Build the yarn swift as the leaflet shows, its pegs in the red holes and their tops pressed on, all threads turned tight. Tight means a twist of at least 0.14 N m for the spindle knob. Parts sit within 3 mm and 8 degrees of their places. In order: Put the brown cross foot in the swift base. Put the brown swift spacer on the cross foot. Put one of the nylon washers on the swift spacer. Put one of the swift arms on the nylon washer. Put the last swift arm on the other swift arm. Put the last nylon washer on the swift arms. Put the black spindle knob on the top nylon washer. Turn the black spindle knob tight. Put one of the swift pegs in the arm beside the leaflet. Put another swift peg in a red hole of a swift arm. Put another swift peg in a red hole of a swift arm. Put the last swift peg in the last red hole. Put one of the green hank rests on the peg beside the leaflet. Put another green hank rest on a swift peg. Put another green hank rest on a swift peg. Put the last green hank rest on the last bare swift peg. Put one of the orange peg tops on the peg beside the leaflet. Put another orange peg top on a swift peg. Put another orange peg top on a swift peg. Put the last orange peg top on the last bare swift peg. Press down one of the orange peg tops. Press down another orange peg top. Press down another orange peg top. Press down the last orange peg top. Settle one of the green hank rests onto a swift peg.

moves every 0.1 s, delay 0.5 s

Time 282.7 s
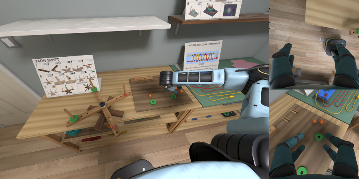C546 R570614365551574544565500424053t519466631i519535631m481534631r481466631e602547302 L346576277500600500594500533112t519566631i519434631m481434631r481566631e374546210 E481546

R502512499
hold
R501502499500500500500
hold
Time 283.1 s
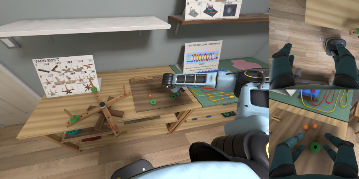C546 R580627369558573535552500414053t519466631i519535631m481534631r481466631e600552304 L346576277500600500594500533112t519566631i519434631m481434631r481566631e374546209 E481546

hold
hold
R501508498i500499500
R501517496500501500500
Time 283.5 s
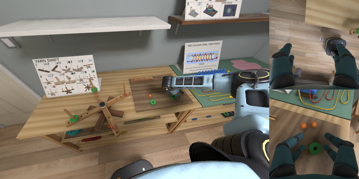C546 R581630369558573535551500414053t519466631i519535631m481534631r481466631e599553305 L346576277500600500594500533112t519566631i519434631m481434631r481566631e374546210 E481546

R501522496
R500520497
R500513499
hold
R501502499
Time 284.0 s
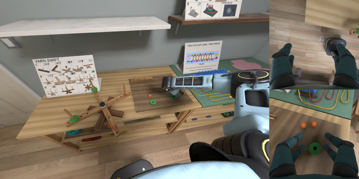C546 R581632369559573535551500414053t519466631i519535631m481534631r481466631e599554306 L346576277500600500594500533112t519566631i519434631m481434631r481566631e374546210 E481546

hold
hold
hold
Rm500493500r500509501
